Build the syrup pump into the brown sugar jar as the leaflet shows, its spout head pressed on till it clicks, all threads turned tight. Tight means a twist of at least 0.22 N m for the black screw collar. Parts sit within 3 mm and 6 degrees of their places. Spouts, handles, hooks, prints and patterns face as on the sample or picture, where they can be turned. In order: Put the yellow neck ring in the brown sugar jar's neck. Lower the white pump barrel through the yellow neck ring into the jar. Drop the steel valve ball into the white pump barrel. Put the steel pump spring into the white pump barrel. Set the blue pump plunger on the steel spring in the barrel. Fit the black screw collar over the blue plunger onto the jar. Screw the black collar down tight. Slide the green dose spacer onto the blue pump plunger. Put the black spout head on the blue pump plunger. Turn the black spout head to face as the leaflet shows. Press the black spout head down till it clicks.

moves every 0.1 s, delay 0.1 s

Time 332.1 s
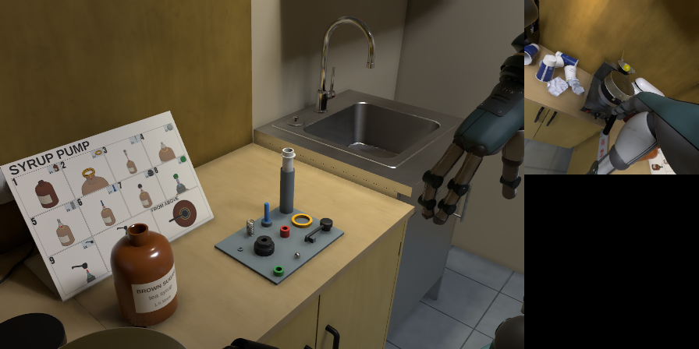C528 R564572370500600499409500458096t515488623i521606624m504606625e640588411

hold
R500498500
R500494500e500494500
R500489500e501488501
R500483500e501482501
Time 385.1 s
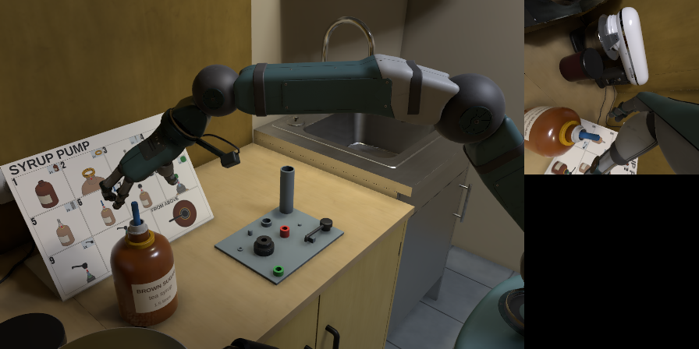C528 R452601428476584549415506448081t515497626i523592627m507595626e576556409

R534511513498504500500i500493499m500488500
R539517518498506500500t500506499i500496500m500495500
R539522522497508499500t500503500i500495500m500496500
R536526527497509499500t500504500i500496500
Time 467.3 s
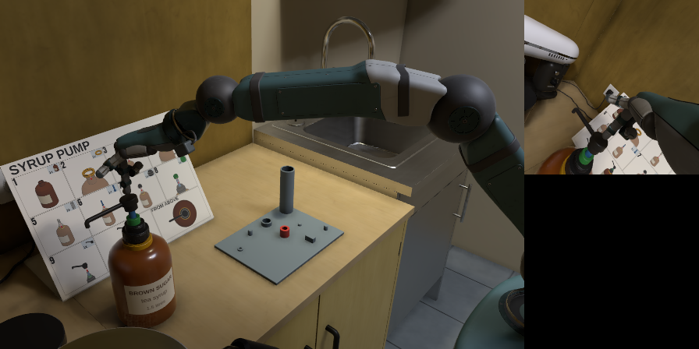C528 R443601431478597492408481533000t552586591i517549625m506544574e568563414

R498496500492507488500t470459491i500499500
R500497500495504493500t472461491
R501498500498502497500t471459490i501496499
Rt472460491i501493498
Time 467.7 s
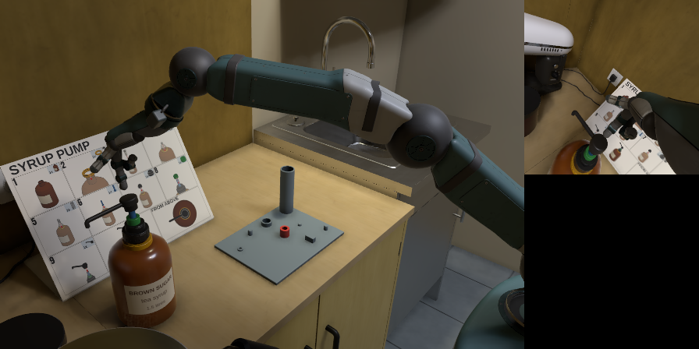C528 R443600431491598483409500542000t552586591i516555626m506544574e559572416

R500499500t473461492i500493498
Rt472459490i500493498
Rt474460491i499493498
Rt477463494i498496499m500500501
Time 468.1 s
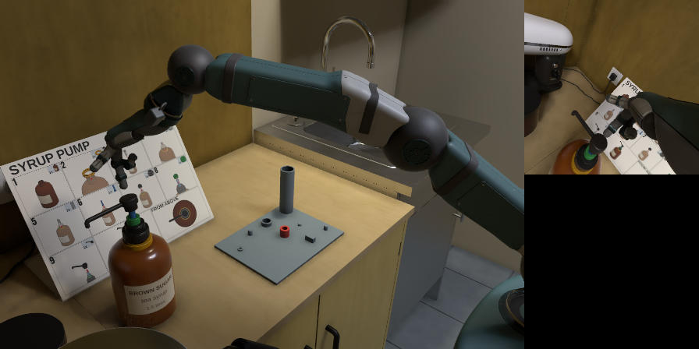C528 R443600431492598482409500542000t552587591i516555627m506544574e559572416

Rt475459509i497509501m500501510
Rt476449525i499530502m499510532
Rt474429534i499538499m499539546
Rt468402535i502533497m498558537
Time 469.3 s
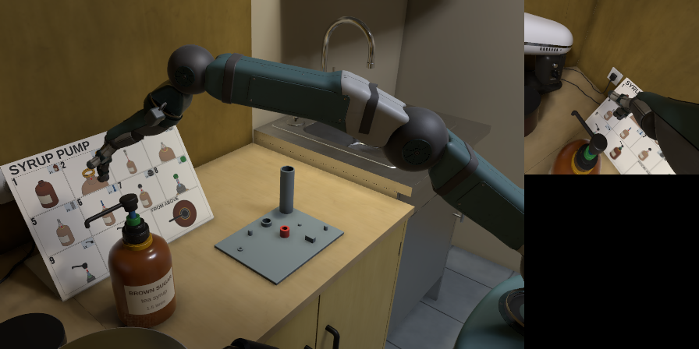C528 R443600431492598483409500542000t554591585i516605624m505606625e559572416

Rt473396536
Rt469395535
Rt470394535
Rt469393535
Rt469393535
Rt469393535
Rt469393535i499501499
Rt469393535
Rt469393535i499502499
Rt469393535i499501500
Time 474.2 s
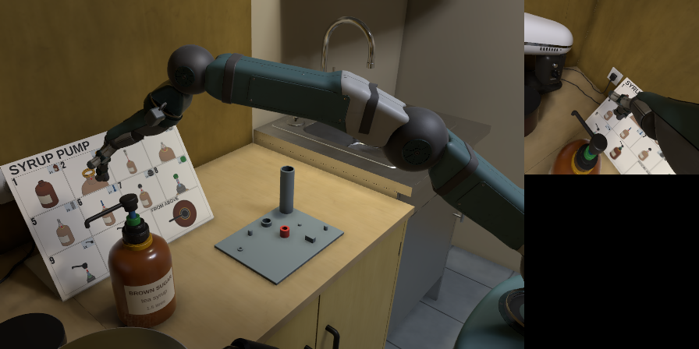C528 R443600431492598483409500542000t553591586i518603625m505596626e559572416

Rt468402537i499499500
Rt471404538
Rt472404538
Rt468401537
Rt471403538
Rt473404538
Rt468401537
Rt471403538
Rt472404538
Rt468401537
Rt471403538
Rt472404538
Rt468401537
Rt471403538
Rt472404538
Rt468401537
Rt471403538
Rt472404538
Rt468401537
Rt471403538
Rt472404538
Rt467401537
Rt471403538
Rt472404538
Rt468401537
Rt471403538
Rt472404538
Rt467401537
Rt471403538i500499500
Rt472404538
Rt468401537
Rt471403538
Rt472404538
Rt467401537
Rt471403538
Rt472404538
Rt468401537
Rt471403538
Rt472404538
Rt467401537
Rt471403538i500501500
Rt472404538
Rt468401537
Rt471403538i500499500
Rt472404538
Rt467401537
Rt471403538
Rt472404538
Rt468401537
Rt471403538
Rt472404538
Rt467401537
Rt471403538
Rt471402538i498501500
Rt472395537i498507498m501503500
Rt470388534i499518492m500514496
Rt470378530i500527486m499521493
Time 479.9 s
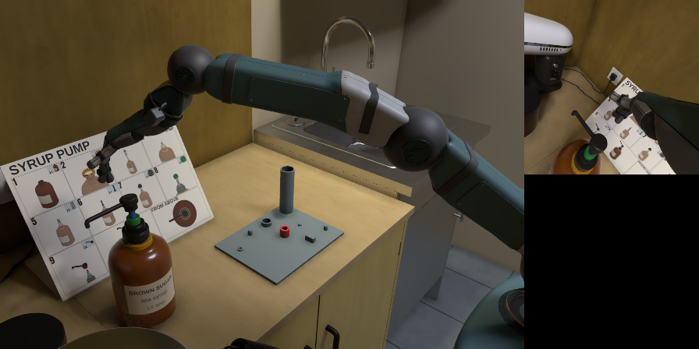C528 R443600431492598483409500542000t552591585i517605624m506597625e559572416

Rt473370523i500523487m499528486
Rt472369521i500516488m499519490
Rt474370519m500513491
Rt475371518
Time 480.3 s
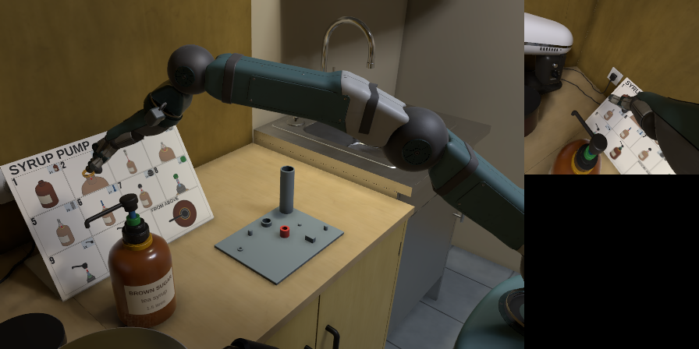C528 R443600431492598483409500542024t547589590i517631610m504626612e559572416

Rt477371517m500503497
Rt477371517
Rt479374519
Rt501392525i500505495m500503500
Rt505430530i501508493m500507501
Rt523448522i504510490m500518497
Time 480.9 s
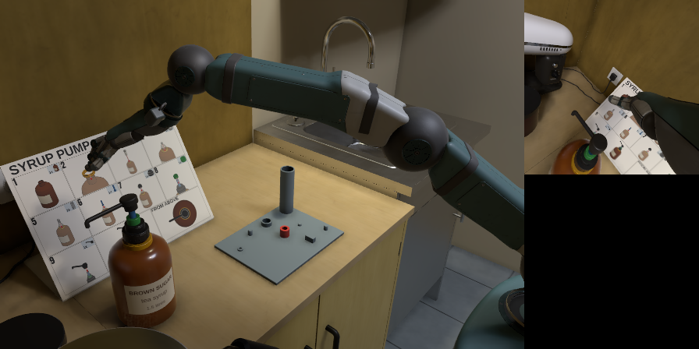C528 R443600431492598483409500542028t549589589i517632609m504632608e559572416

Rt527474507i502511488m500520493
Rt516497493i504508492m500512495
Rt497513486i504506494
Rt492518482i504503496m500501500
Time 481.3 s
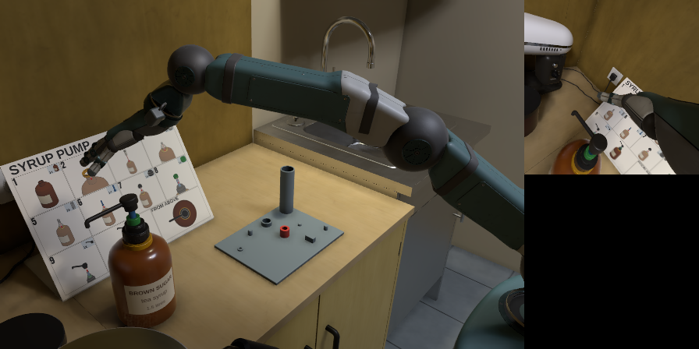C528 R443600431492598483409500542048t569585590i521643598m504653602e559572416

Rt491511489i503501499
Rt494506497i502500500
Rt508493506i501494507m501495505
Rt519464525i499481518m501484514
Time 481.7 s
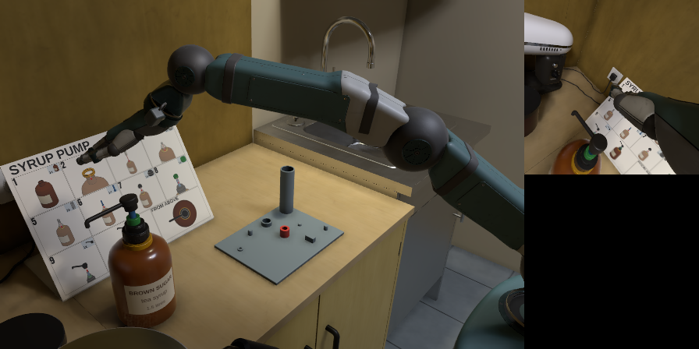C528 R443600431492598483409500542034t558599575i525643597m504654602e559572416

Rt507433540i499475520m502468519
Rt468413541i499476516m502465517
Rt443424524i499482510m501471509
Rt455451507
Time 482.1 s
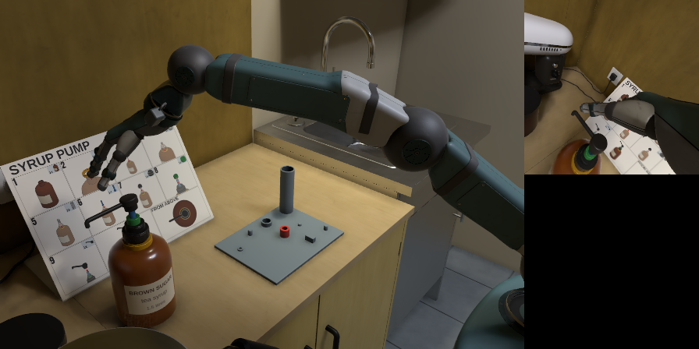C528 R443600431492598483409500542079t555522623i524614621m506617624e559572416

Rt478476497i500495502
Rt489492498i501498501m500498500
hold
Rt495500500
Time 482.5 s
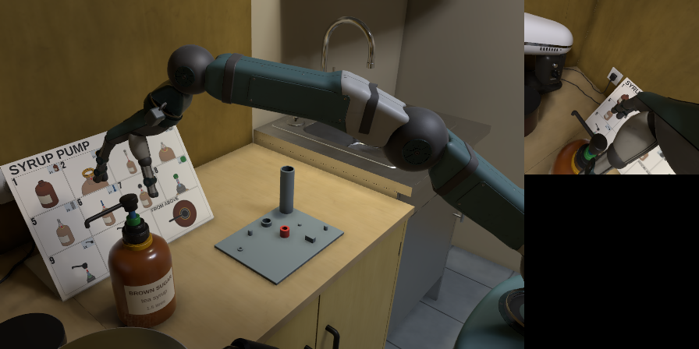C528 R443600431492598483409500542096t518488623i524607624m506607626e559572416

hold
R500501500e501494500
Re502488500
Re503483499
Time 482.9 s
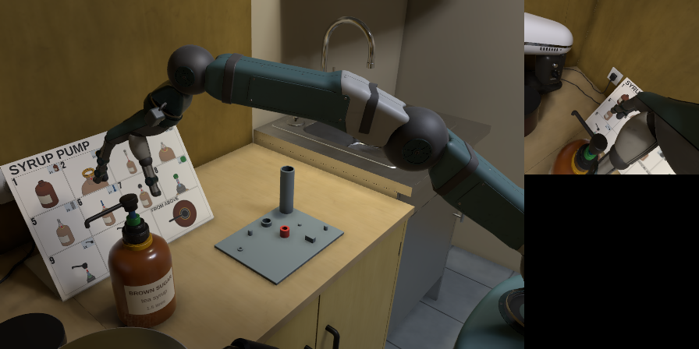C528 R443600431492598483409500542096t515488623i524606624m506607626e560570416

Re503480499
Re503477499
Re503476499
Re503476500
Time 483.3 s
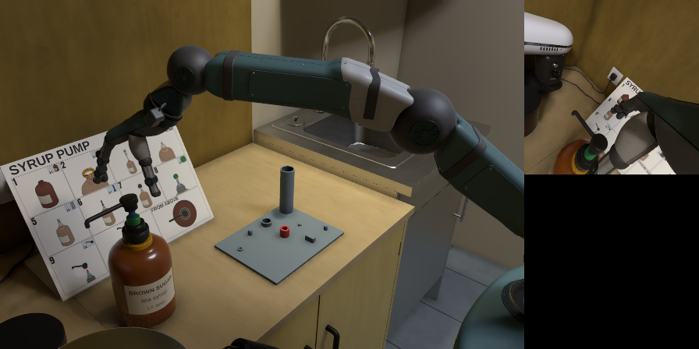C528 R443600431492598483409500542096t515488623i524606624m506607626e561561415

Re502477500
Re501478500
Re500479500
Re500480500
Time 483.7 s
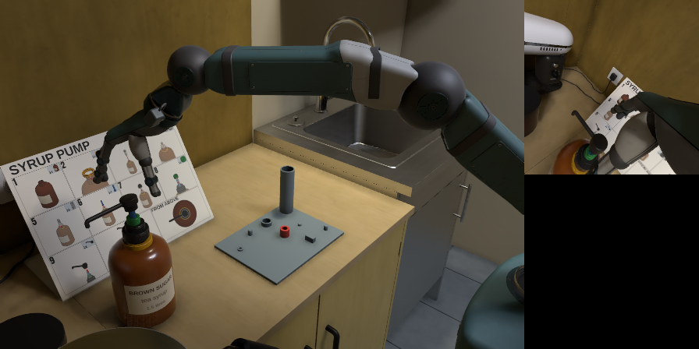C528 R443600431492598483409500542096t515488623i524606624m506607626e562551415

Re500483500
Re499486500
R500499500e499489500
Re499493500
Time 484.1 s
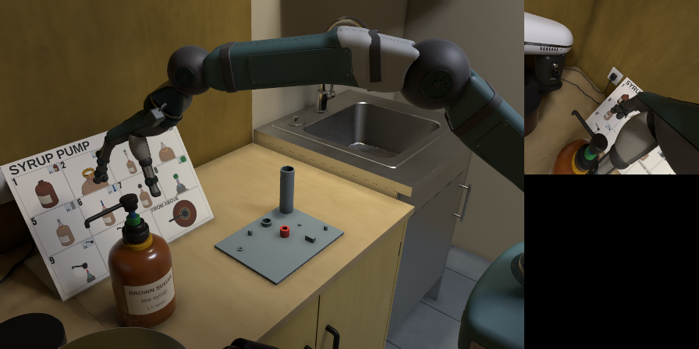C528 R443600431492598483409500542096t515488623i524606624m506607626e562545415

hold
hold
R500500500500500499500t500502501i500499501m500499500
R499501500500499497500t500513501i500488501m500488500
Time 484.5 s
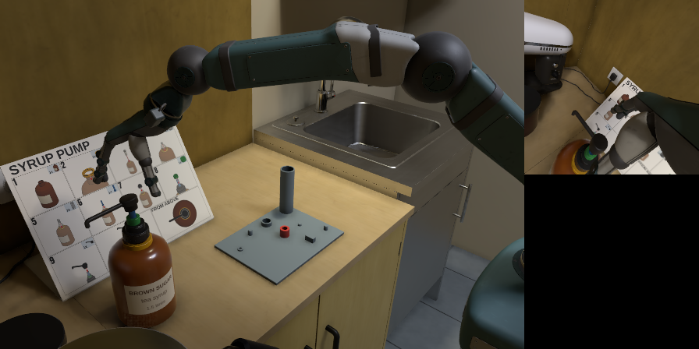C528 R443600431492598483409500542096t515488623i524606624m506607626e562544415

R498503501500498495500i500487501
R497506501500498494500t500512500i500487500m500489500
R497507500500498493500t500511500i500489500m500489500
R497507500500497492500t500513500i500488500m500488500
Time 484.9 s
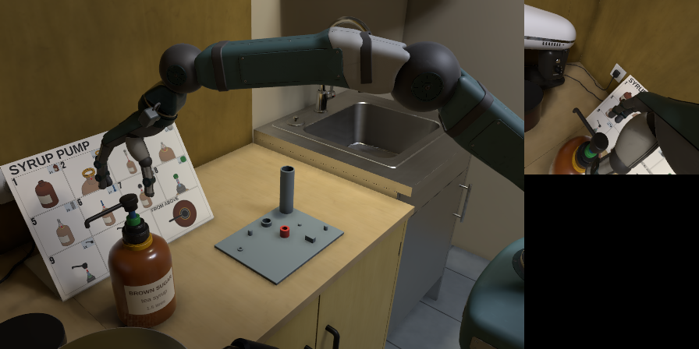C528 R442602431500598483409507540074t516503624i524590625m506593626e557551416

R497507500500497492500t500513500i500488500m500488500
R498507500500498495500t500504500i500495500m500490500
R500506500500499497500t500503500i500496500m500495500
R501504499t500498500i500499500m500499500
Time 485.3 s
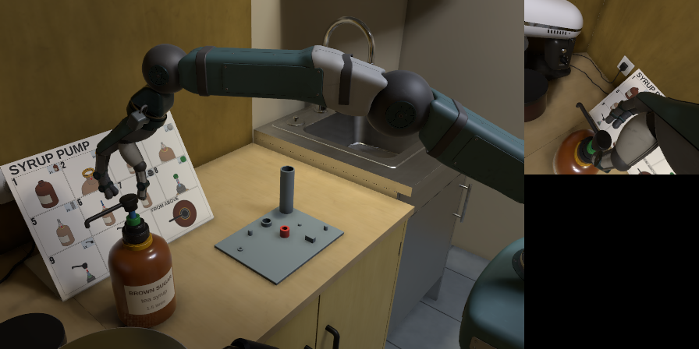C528 R441605431509598483408515537049t516514625i524578625m506579626e551559417

R501504500t500510498i499493499m500495498
R500504500t500503500i500499500m500498500
R501503500t500513498i499494499m500492498
Rt499498501i500502501m500501501
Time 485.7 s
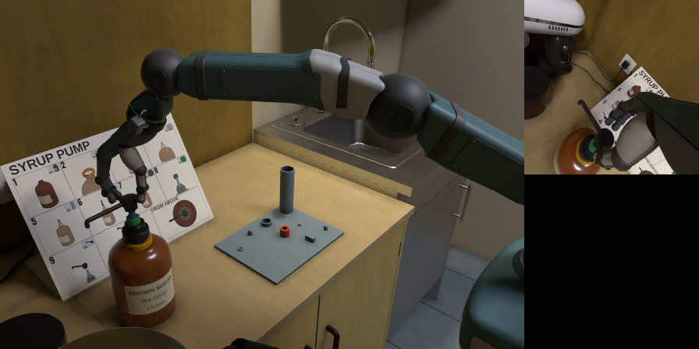C528 R442607431510598483409516537040t516520624i524574625m506575625e551559417

Ri500503500
Rt500494501
hold
hold
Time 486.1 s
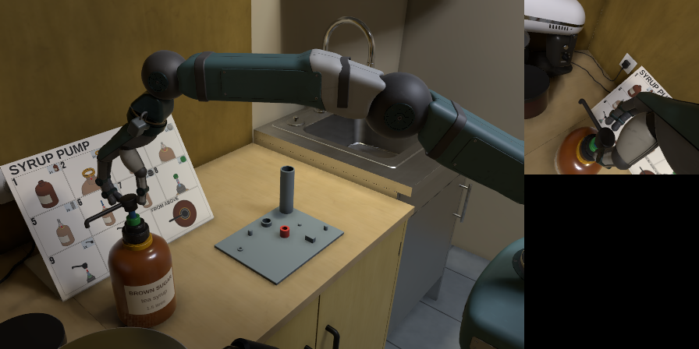C528 R442607431510598483409516537042t515519625i524576625m506576626e551559417

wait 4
Rt500506500i500496501m500494500
R500500500
Rt500506500i500495500m500494500
Rt500505500i500493500m500494500
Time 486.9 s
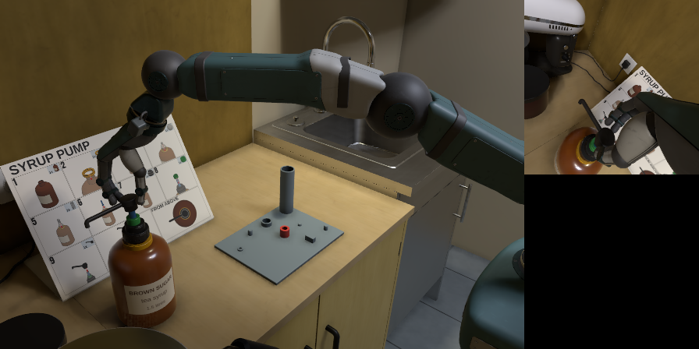C528 R442607431510598483409516537035t515522625i524573626m506571626e551559417

Rt500504500i500493500m500494500
Rt500499500i500494500m500494500
Ri500493500m500499500
Ri500493499m500500499
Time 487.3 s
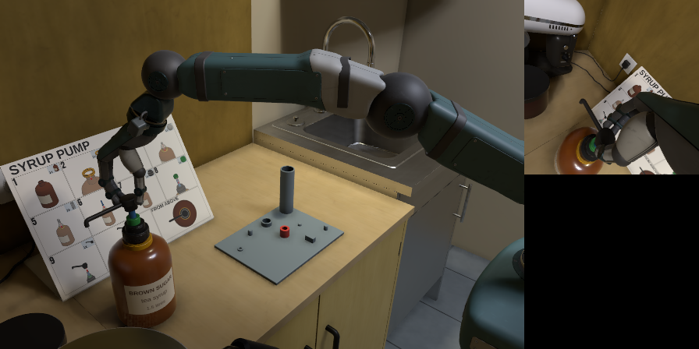C528 R442607431510598483409516537027t515523625i524565626m506565626e551559417

Rt500502499i500498499m500498499
Rt501520495i499493497m500491496
Rt504536487i498485494m499483493
Rt506545480i496478491m499479490
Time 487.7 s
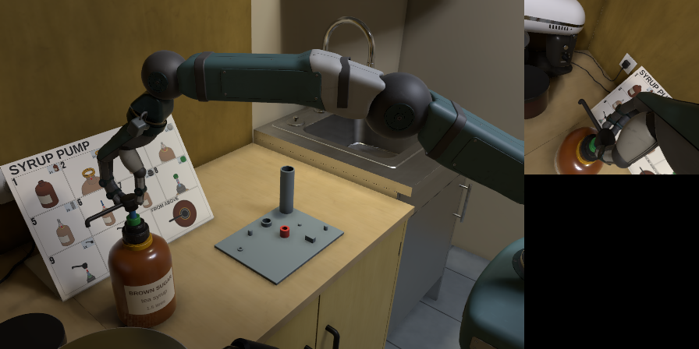C528 R442607431510598483409516537023t515525624i524563625m506563625e551559417

Rt504537485i496481493m499482492
Rt503531489i497484494m500485494
hold
hold
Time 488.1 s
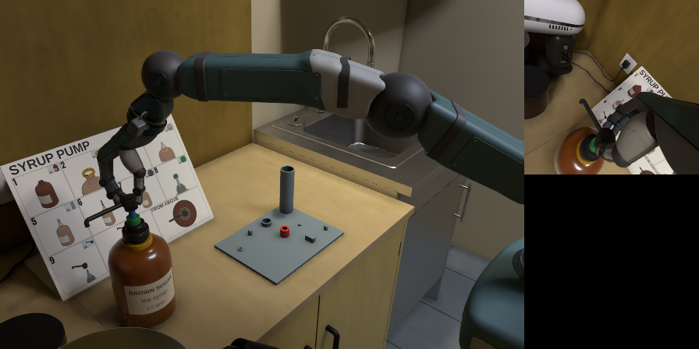C528 R442607431510598483409516537022t515526624i523563625m506563625e551559417

hold
hold
R501499500501498503500
R503499499503497507500
R504498499504496510500
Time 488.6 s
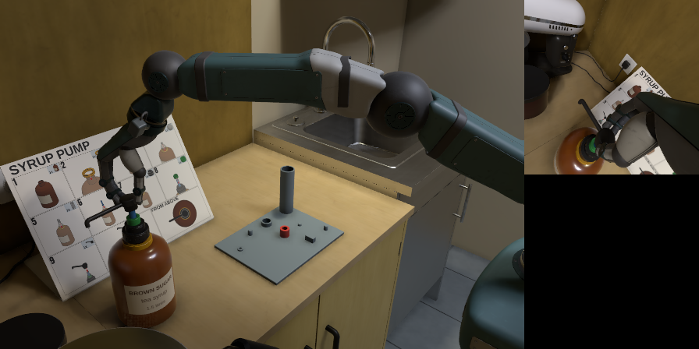C528 R442607431508598484408513536022t515526624i524563625m507563625e554554416

R505497499505495510500
R503496500503497507500
R501495500501499503500
R500495500
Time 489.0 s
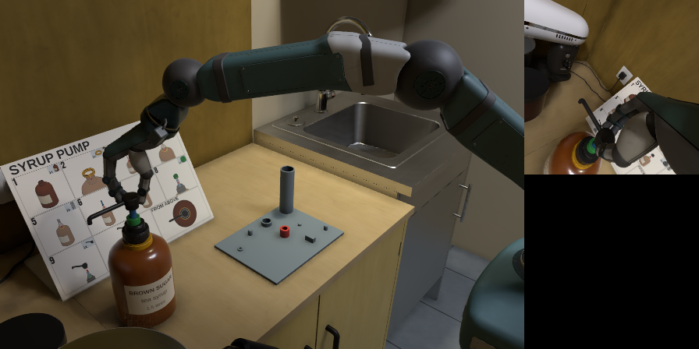C528 R443605431497599490405500532022t515526624i524563625m507563625e560546415

R500495500
R500495500
R500496500
Rt504535486i497482493m499482491
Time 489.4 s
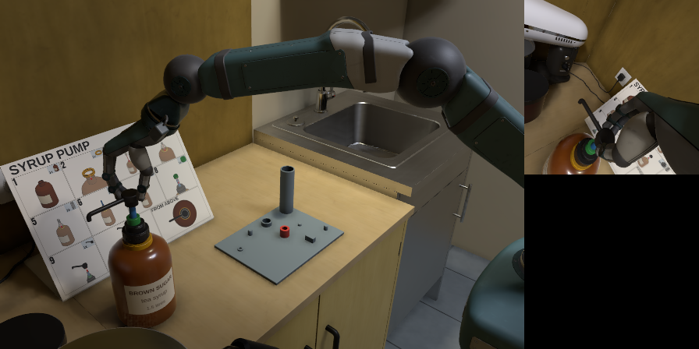C528 R443604431497599490405500531022t515526624i524563625m507563625e560546415

R501496500t505538483i497480492m498480490
Rt506542480i497478491m498478488
hold
Rm502480489
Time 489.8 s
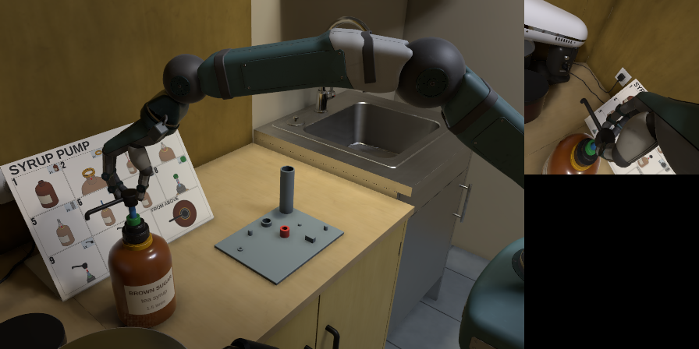C528 R443604431497599490405500531020t516527624i525562625m504562625e560546415

hold
R501499500
R501503499501499501500
R501509499
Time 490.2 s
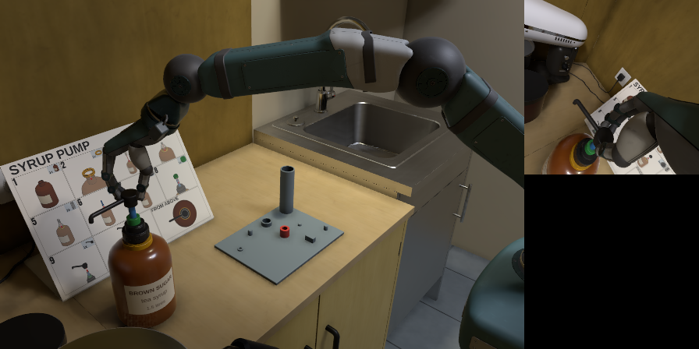C528 R443604431497599490405500531021t515526624i527561625m511563625e561546415

R501513499501499500500t506540482i493481492
R500514500t505533487i494485494m494482492
R501513499m495483492
R500514499t506537484i495482493m497481491
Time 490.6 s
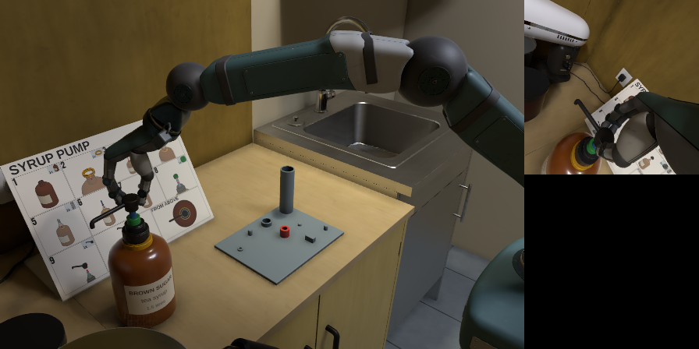C528 R443607431495600491405498530021t515526624i526562625m508563625e560546415

R500514500t506540482i495479492m499480490
R500512500t504542480i495478491
R500509501
R500505501
